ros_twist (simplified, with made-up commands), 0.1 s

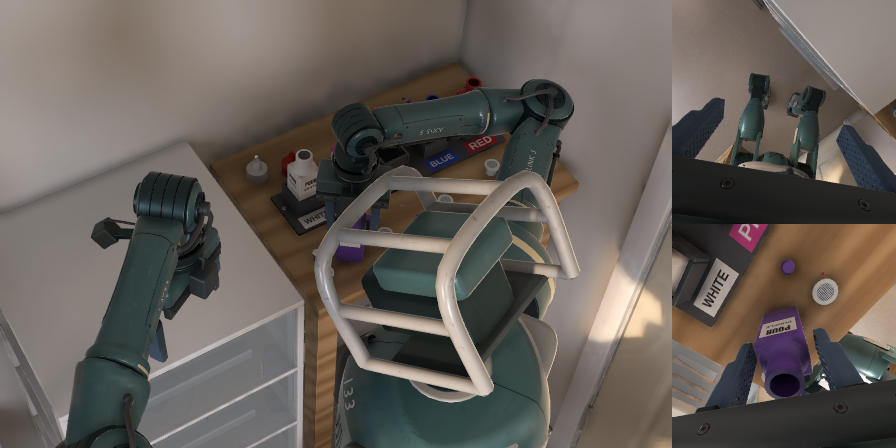R 298 -327 68, -1 0 -100, -95 -31 1, 56. L 348 58 274, 0 0 -100, 0 -100 0, 110. Base. Camera -120 653 1336, 27 -59 -77, -89 -45 3

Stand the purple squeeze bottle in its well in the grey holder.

right_twist: {linear: {x: 0.000, y: 0.000, z: 0.000}, angular: {x: 0.00, y: 0.00, z: 0.00}}
right_gripper: {position: 0.038}
left_twist: {linear: {x: 0.000, y: 0.000, z: 0.000}, angular: {x: 0.00, y: 0.00, z: 0.00}}
left_gripper: {position: 0.110}
cmd_vel: {linear: {x: 0.000, y: 0.000}, angular: {z: 0.00}}
